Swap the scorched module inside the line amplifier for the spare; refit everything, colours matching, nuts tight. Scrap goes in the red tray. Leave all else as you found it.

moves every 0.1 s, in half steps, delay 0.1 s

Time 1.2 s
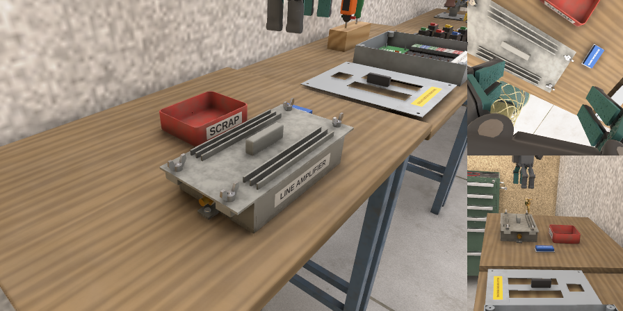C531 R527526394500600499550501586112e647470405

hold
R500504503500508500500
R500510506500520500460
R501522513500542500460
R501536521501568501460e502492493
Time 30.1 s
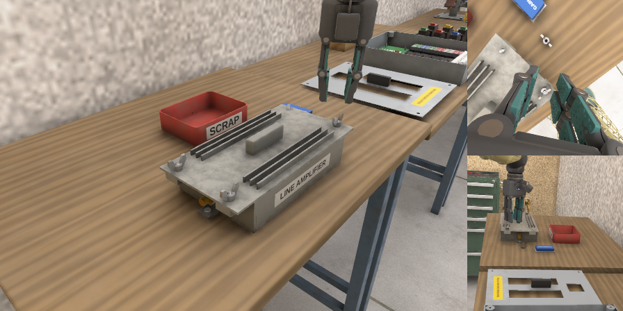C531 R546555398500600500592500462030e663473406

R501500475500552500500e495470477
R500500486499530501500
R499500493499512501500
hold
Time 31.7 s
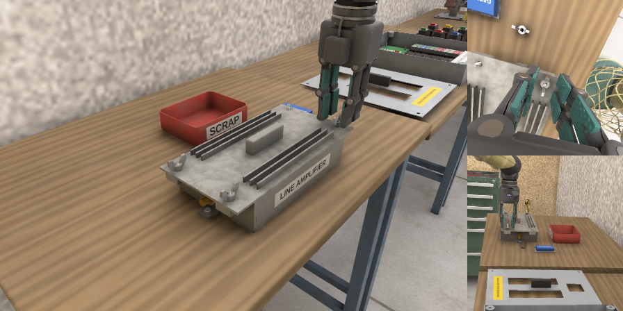C531 R546563394500600500574500433030e661470404

hold
hold
R500498500
hold
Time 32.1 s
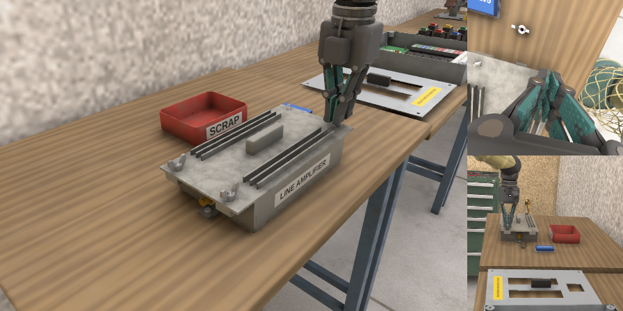C531 R546563393500600500574500433003e661470404

hold
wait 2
R500498500500478500500
R500498500500452500500e506524519
R500498500500428500500
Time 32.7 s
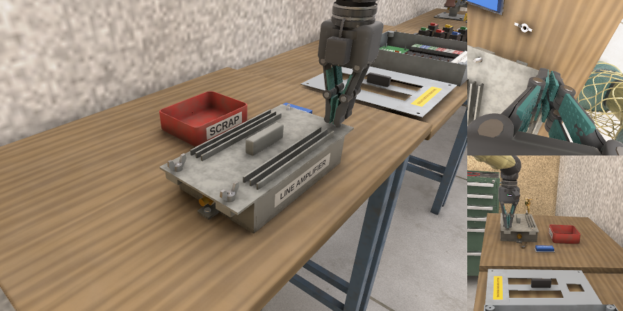C531 R546563393500600500584500446003e661472406

R500498500500408500500e509544530
R500498500500400500500
R500498500500398500500e505544528
R500498500500398500500
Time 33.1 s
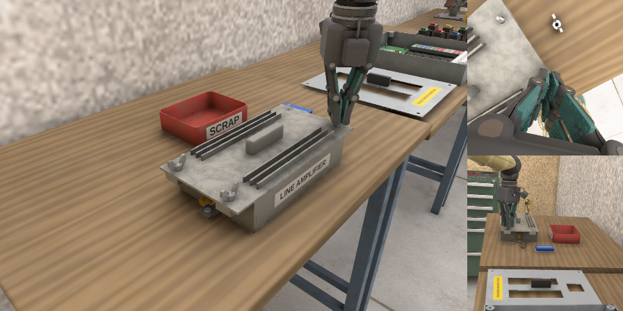C531 R546563393500600500600500506003e662479411

R500498500500396500500e504538521
R500498500500396500500
R500498500500398500500e501534518
R500498500500398500500
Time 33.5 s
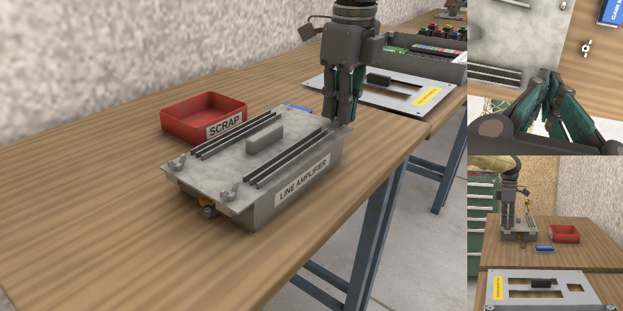C531 R546563394499600500559501581003e663489417

R500498500500400500500e501528516
R500498500501398499500
R500498500500398500500e498526513
R500498500500398500500
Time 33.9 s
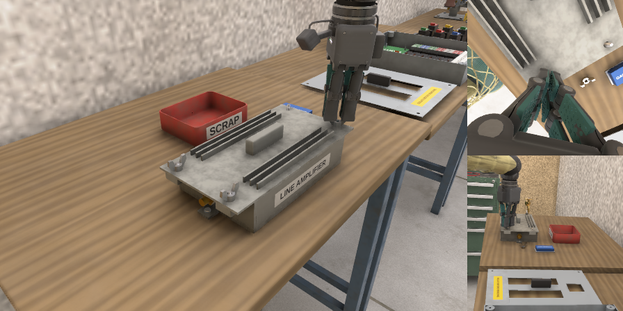C531 R546563394499600500495500600003e663493419

R500498500501400499500e500524511
R500498500501398499500
R500498500500402500500
R500498500500420500500
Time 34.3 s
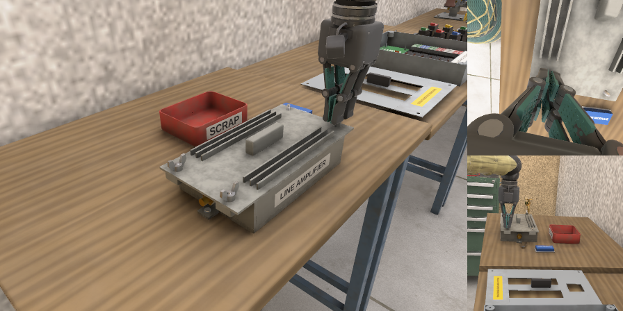C531 R546562394500600499427500568003e663499422

R500498500500446500532e498512504
R500498500500490500500
R501498499500534500500
R500496497500572500500e500484494
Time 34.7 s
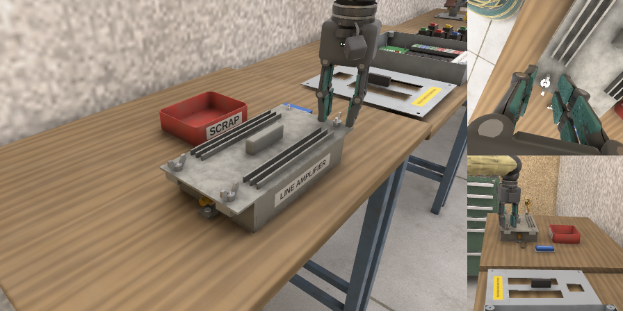C531 R546562394499600499415500553038e663500422

R499494496500594500500
R499496499500602500500e499478490
R499498499500602500500
R500500500500602500500e500478489
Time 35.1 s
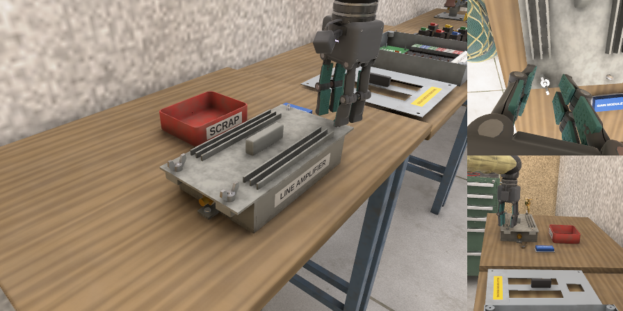C531 R546562394499600499473501596038e663495420

R500498500501604499500
R500498497500604500500e499474487
R500498497500602500500
R500500500500604500500e498474486
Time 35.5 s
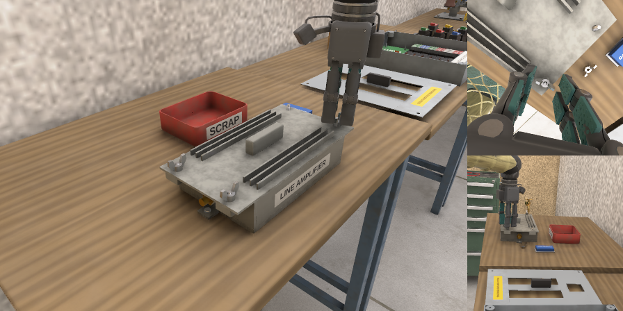C531 R546562393500600499549501587038e663489417

R499500499500602500500
R499498499500602500500e501470483
R501498499500602500500
R500502500500602500500e496464479
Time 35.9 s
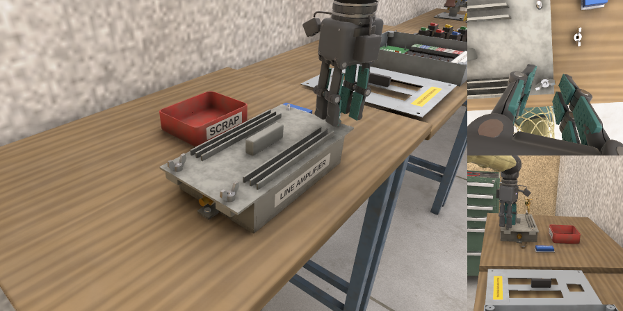C531 R546562394500600499596501527038e663482413

R499502499500600500462
R499502499500582500500e495468480
R501502499500554500500
R500500500500508500500
